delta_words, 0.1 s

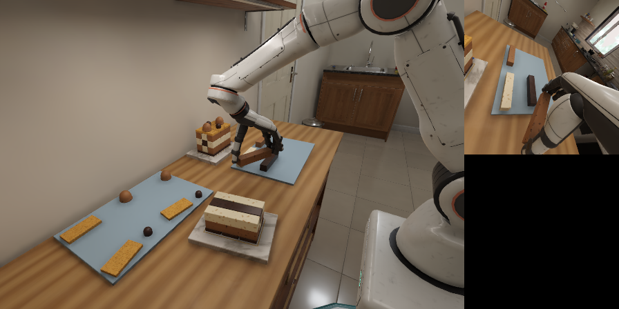R 80 398 757, 1 100 1, 85 -1 53, 136, tips 21 -17 174, 30 149 176, 6 147 178, -18 142 173, -39 143 148. Base. Camera 509, 0 47 88, 100 1 0

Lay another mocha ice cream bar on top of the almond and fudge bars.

R left 11 up 9 near 44 tipnear 1 cw 9 close 7t500504500i500497501m500495501r500500500l500500500 B500500500
